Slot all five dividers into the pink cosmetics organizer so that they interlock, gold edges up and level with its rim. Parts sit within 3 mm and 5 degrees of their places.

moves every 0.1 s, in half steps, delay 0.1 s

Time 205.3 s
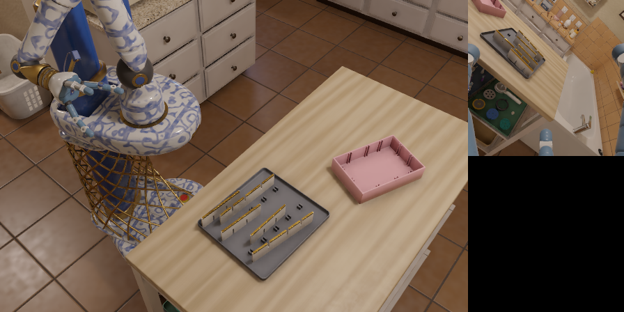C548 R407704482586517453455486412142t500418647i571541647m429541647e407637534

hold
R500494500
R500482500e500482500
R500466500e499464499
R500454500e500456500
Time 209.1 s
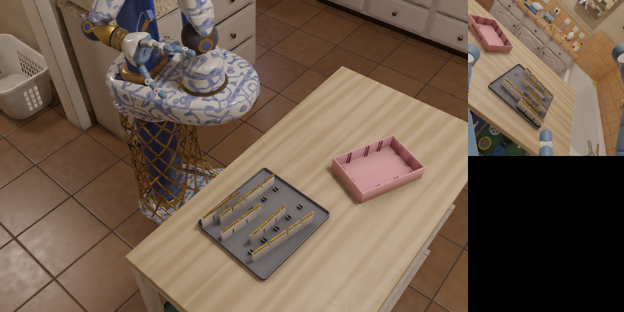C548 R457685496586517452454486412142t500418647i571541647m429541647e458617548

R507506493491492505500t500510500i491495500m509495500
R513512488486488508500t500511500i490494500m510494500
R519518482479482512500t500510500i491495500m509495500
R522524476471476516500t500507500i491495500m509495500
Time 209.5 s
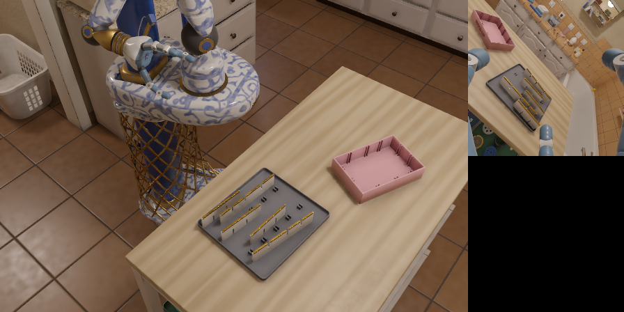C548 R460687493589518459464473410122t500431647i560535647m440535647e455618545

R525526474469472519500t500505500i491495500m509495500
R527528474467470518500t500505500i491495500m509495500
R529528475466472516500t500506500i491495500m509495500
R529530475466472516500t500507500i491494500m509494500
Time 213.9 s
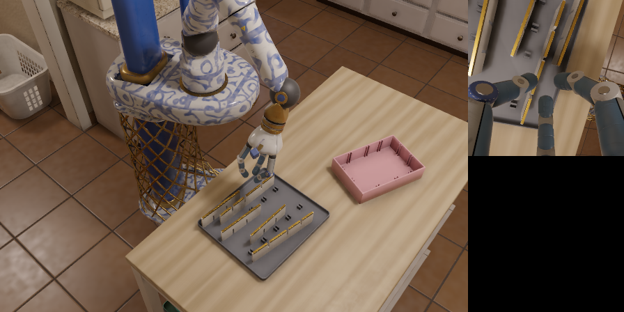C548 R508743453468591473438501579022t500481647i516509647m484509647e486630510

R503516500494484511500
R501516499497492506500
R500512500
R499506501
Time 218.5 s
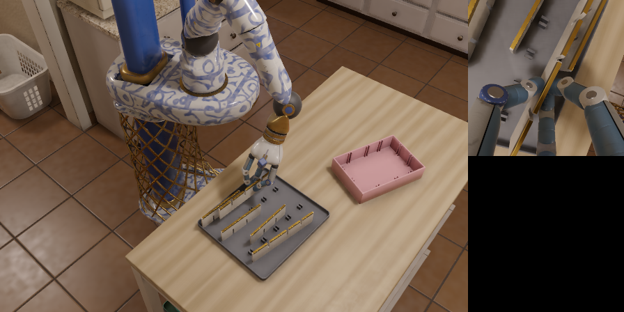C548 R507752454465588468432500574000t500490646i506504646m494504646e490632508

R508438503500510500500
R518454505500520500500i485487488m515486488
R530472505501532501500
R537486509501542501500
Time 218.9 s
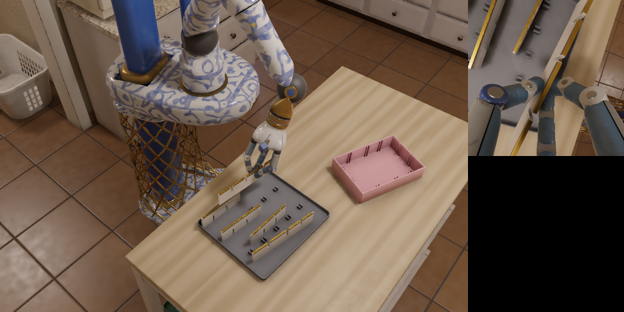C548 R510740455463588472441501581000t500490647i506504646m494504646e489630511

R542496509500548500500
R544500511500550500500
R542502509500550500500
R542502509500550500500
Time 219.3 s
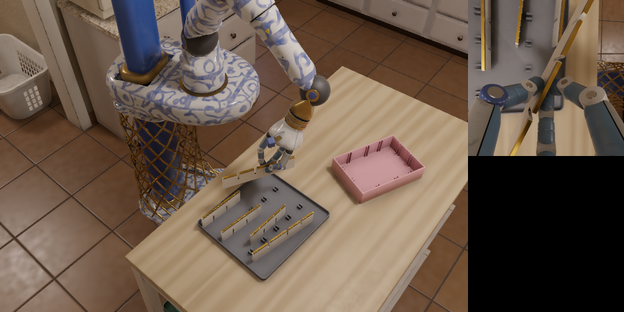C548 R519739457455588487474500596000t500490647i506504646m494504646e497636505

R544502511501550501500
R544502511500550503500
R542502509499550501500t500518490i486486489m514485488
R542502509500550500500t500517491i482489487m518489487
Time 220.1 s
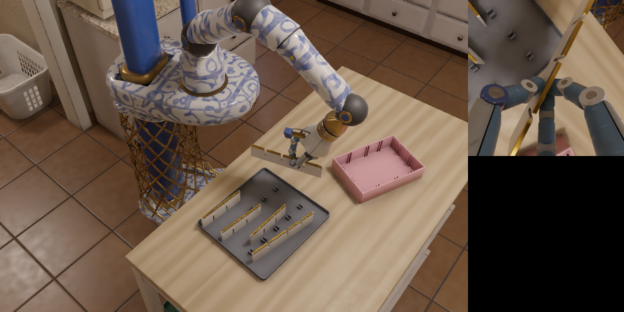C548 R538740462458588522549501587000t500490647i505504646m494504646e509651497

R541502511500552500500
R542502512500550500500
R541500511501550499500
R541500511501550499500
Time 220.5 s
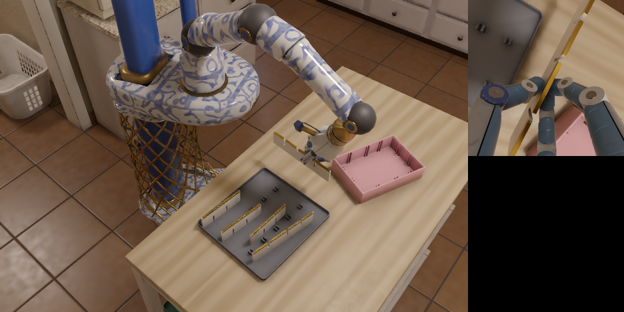C548 R546740465467588535575502566000t500490647i505504646m494504646e511656495

R539500509500550500500
R539502512500552500500
R539502512501550499500
R539500512501550499500
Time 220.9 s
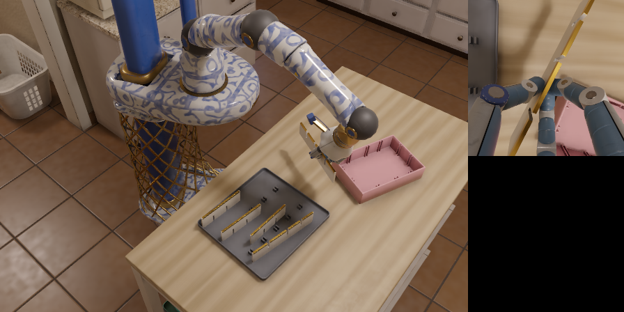C548 R557740468485588545596502528000t500490647i505504646m494504646e512658493

R539500512500550500500
R539500512500552500500
R539500512500552500500
R538500511501550499500
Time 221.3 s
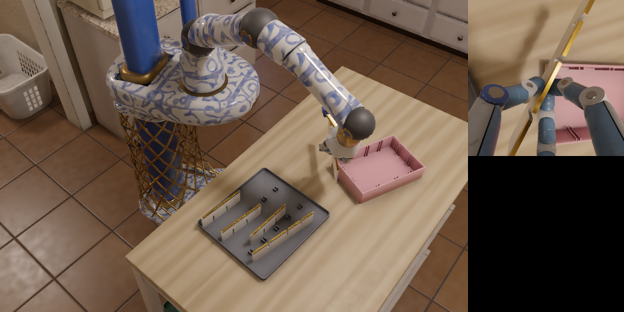C548 R567741470503588548599503489000t500490647i505504646m494504646e512656495

R539500512500552497500
R538500513499550499500m518488486
R538498513500550500500
R539500512500550500500
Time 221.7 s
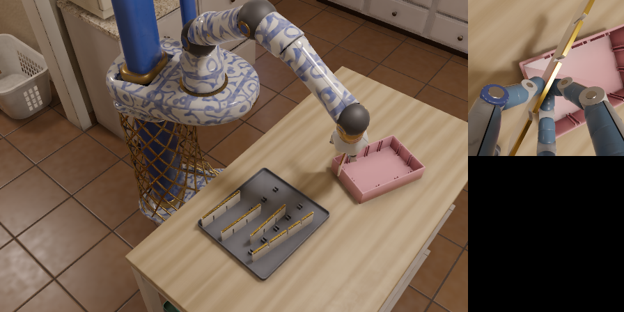C548 R576741473521588543588503452000t500490647i505504646m494504646e511651498

R541500514501550499500
R539500515500550497500
R538502513499548499500
R535504513500544500500
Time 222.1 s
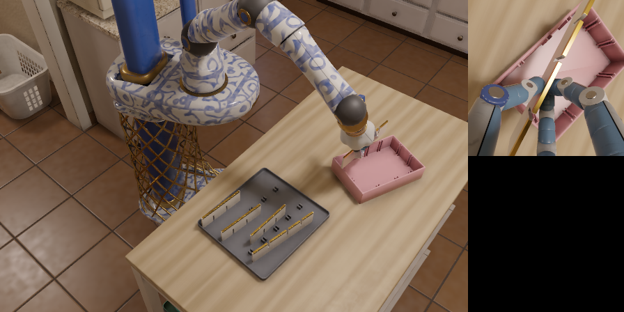C548 R585741476536587533564503423000t500490647i505504646m494504646e511646504

R527506510500534500500
R517508506500524500500
R510510504499514499500i482490487m518490487
R504508501
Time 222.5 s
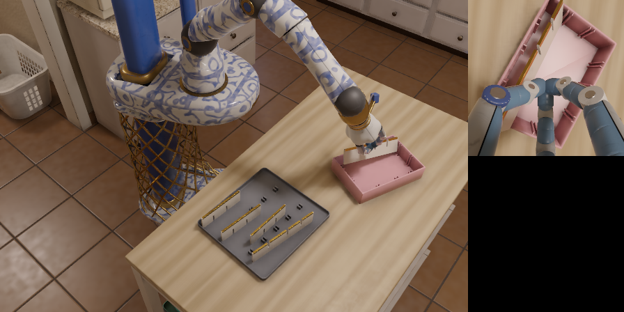C548 R591743477542588524544503410000t500493646i505503645m495503645e513644507

Rt500503501i498499501m502499501
R500500500500500500500
Rt500501500i499500500m501500500
Rt500509495i489494494m511494494
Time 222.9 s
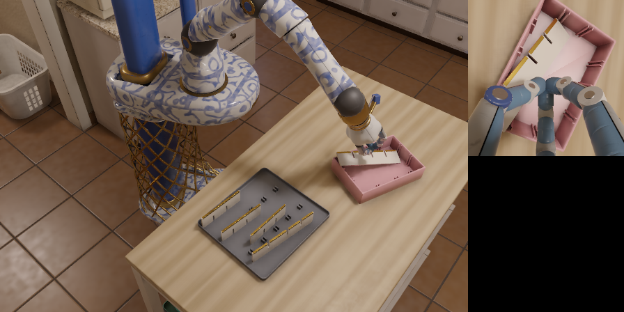C548 R591744477543587523543503410000t500492648i506504647m493504647e513644507

Rt500512493i485491491m515492491
R500502500500500503500t500501497i496498496m503498496
R503504500t500485500i517510501m482510501
R507504502501502507500t500467500i530518500m472516500
R510506504500504511500t500471501i532518501m469518501
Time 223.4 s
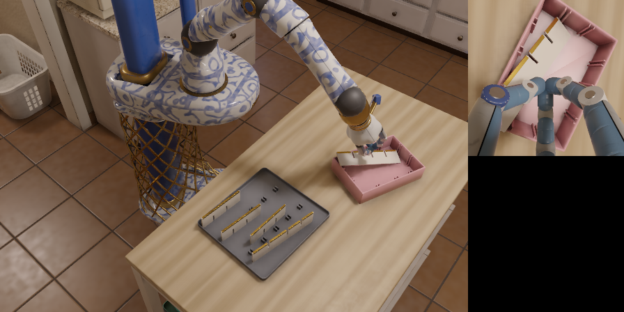C548 R592744477541588523543504410014t500484647i513507647m487507647e514645507

R511510506500504514500t500478499i521512499
R513512504501504516500m490506499
R513512504501504518500
R514512506501504518500t500498500i501501500
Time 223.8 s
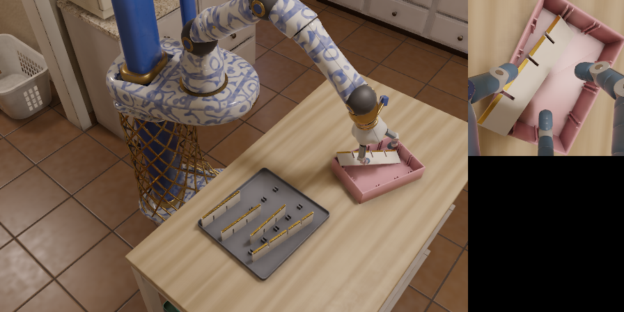C548 R594747478532592523539509408072t500456646i539522647m462522647e521649509

R513512504500504517500
R513512504500504517500
R514512506501504516500
R513512504500506517500
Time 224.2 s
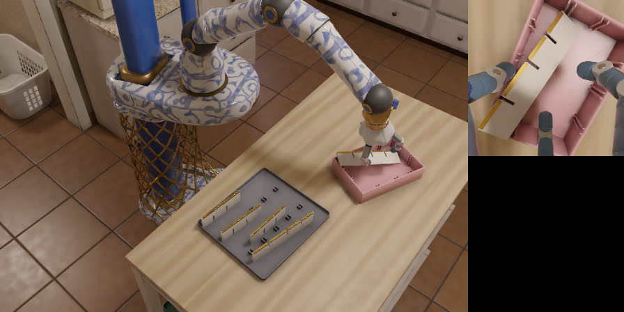C548 R597750479520595523535515407074t500455646i539523647m461522646e528656511

R513512504500506517500
R513512504500504517500
R513514504500504517500
R513514504500504517500
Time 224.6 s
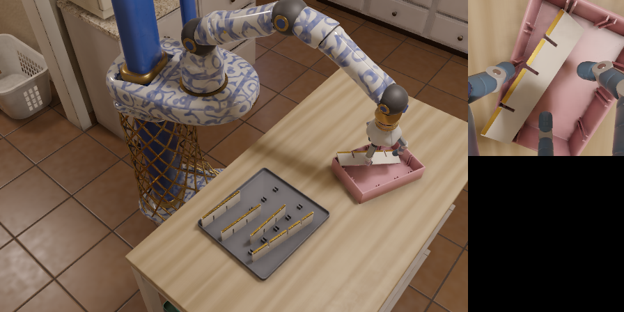C548 R599752480508597522529519406074t500455646i539523647m461522646e534664512

R515512505501504516500
R514512503501504516500
R514514503500504517500
R513514504500504517500
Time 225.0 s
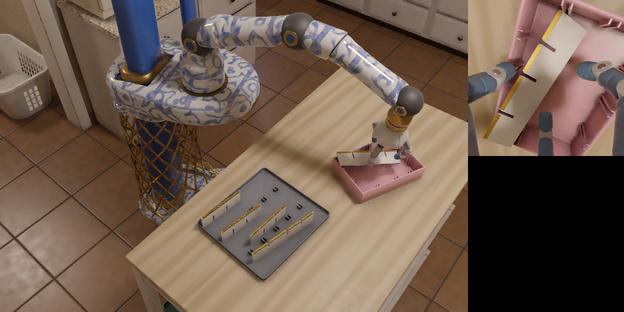C548 R602755480496597523523523405074t500455646i539523647m461522646e540678512

R511512506501504513500
R507508504501504510500
R500504503
R499502501501500501500
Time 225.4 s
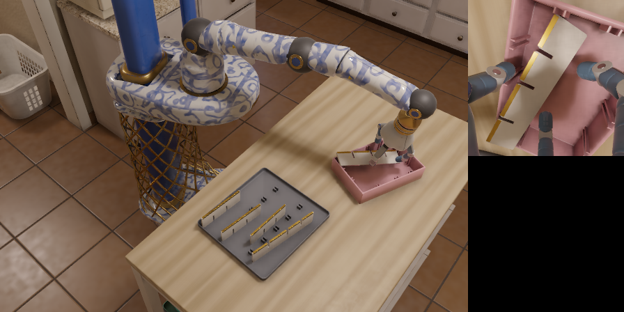C548 R604757481488596523518525405074t500455646i539523647m461522646e542692510

Re507518507
hold
hold
R499500499500500500500e503508506
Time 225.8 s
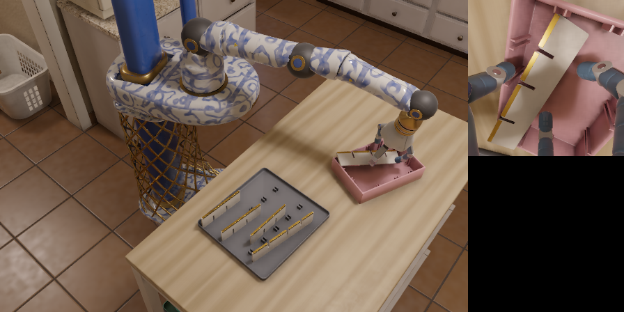C548 R604757482488596524518526405074t500455646i539523647m461522646e543694511

Re505512509
R500500503
R499500501e507506507
Re504514501
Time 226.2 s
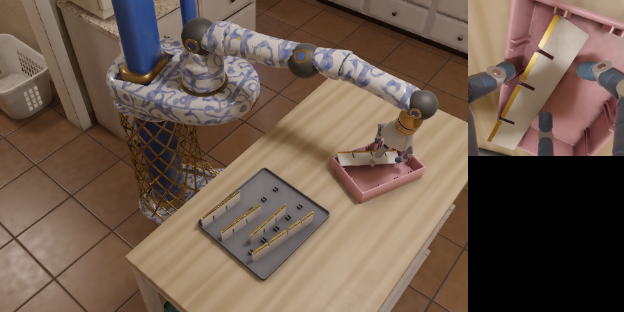C548 R603757482488596524518526405074t500455646i539523647m461522646e544696513

hold
hold
hold
R500500500
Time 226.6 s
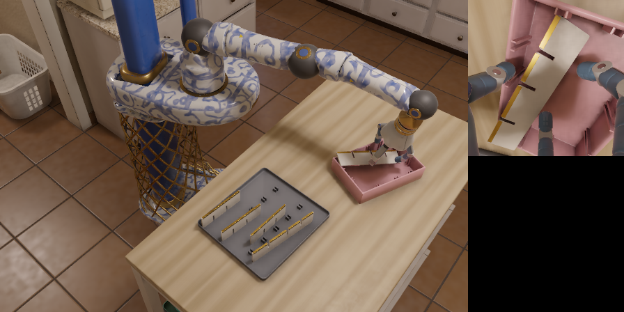C548 R603757481488596524517526405074t500455646i539523647m461522646e545697514

hold
R499500501
Re500510497
Re497512491
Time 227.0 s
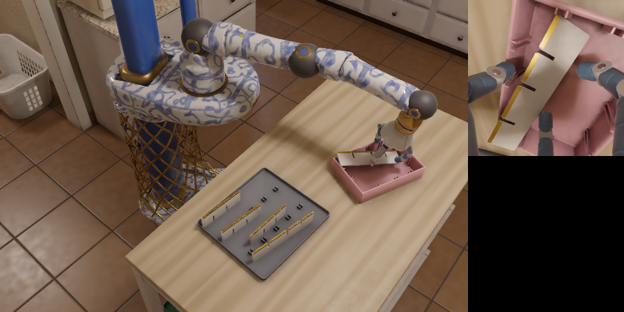C548 R603757482488596524517526405074t500455646i539523647m461522646e545696515

Re495514489
R500502500501498501500e493516487
R499502501500500503500
R497504503
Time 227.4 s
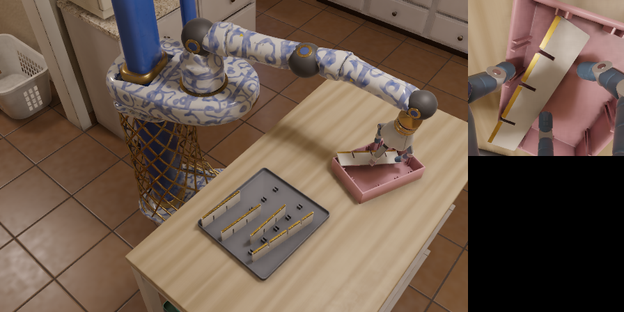C548 R603758482487596524518526405074t500455646i539523647m461522646e545698513

Re500508497
R499500501e496508493
Re496510490
Re496510490
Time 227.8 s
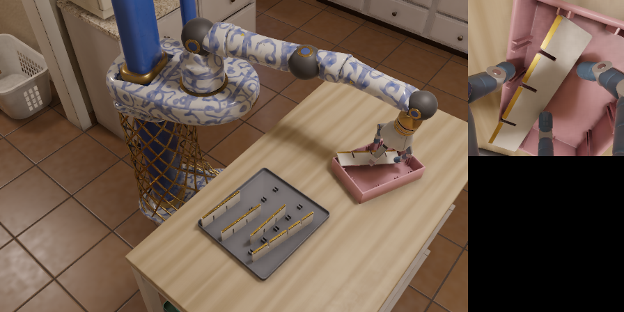C548 R603758482487596524517526405074t500455646i539523647m461522646e545698514

hold
hold
hold
hold
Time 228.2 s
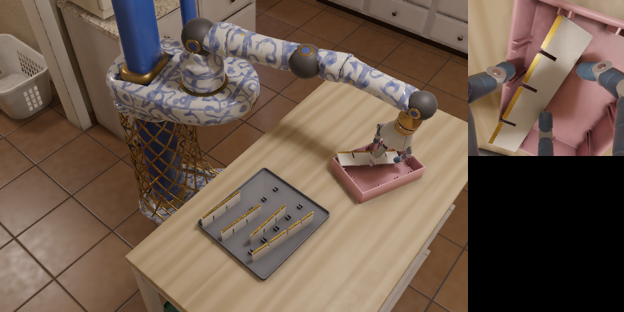C548 R603758482487596524517526405074t500455646i539523647m461522646e545698515

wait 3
R497498497
R494498494
R492496491
R488494487501502499500
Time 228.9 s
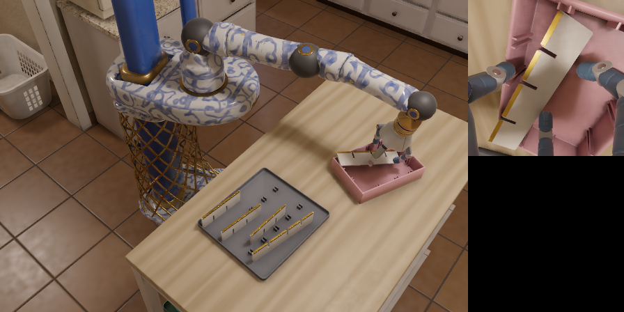C548 R602757481487596524517526405074t500455646i539523647m461522646e546697516

R482492481500504497500
R481492480500502497500
R481492483501502499500
R485494484
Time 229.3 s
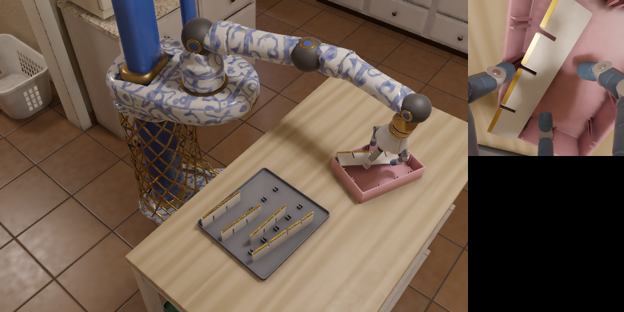C548 R598756477489596525515527405074t500455646i539523647m461522646e547695519

R490496490
R493498493
R496498496499502499500
hold
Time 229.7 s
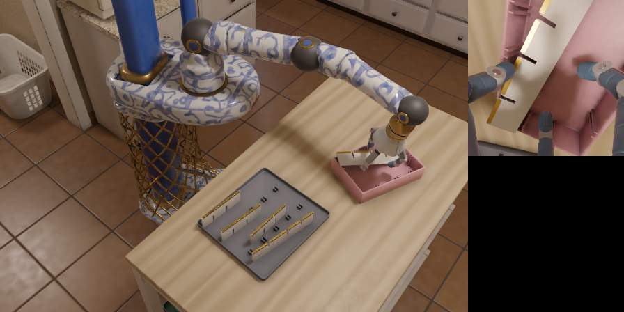C548 R596755475490596525515526405074t500455646i539523647m461522646e547694519

hold
hold
B502503500
B508512500
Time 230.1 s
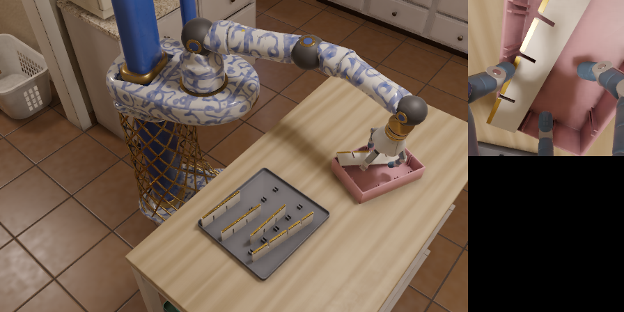C548 R596755475490596525515526405074t500455646i539523647m461522646e547694520

B513521500
B513521500
B507513500
hold
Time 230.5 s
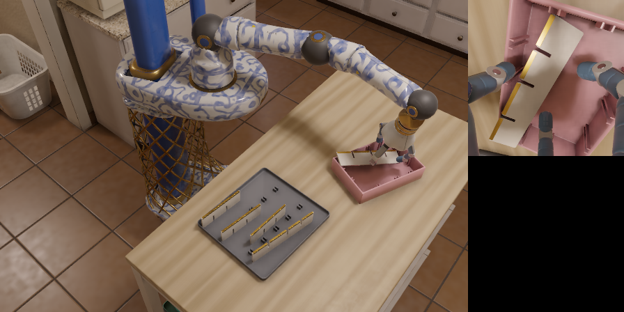C548 R604756481490596525515526405074t500455646i539523647m461522646e555694525

hold
hold
hold
hold
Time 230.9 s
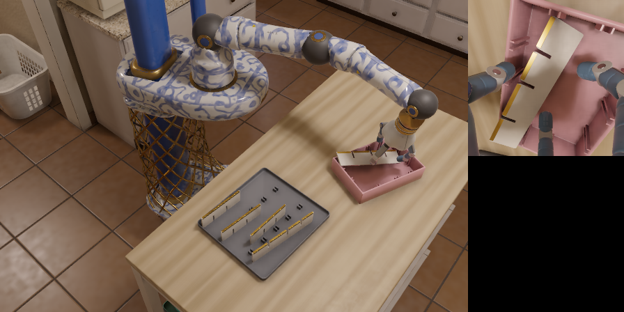C548 R604755481490596525515526405074t500455646i539523647m461522646e555694525

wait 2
R500502500
R500504500
R500510500
R499514501
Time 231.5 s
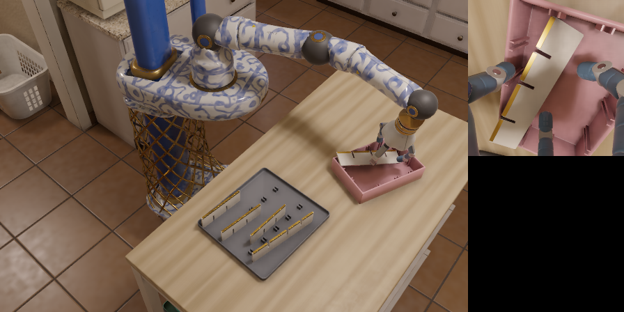C548 R604756481490596525515526405074t500455646i539523647m461522646e555694525

R499516501
R501518501
R501518501
R500514500
